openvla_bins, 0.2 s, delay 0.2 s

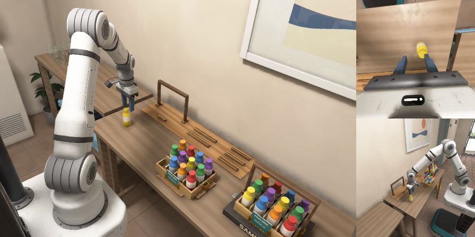R -238 -59 1214, -5 81 58, -70 -45 56, 46. Base. Camera 793, 6 -81 -58

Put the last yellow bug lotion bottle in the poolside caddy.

127 127 129 128 128 128 107 128 128 128
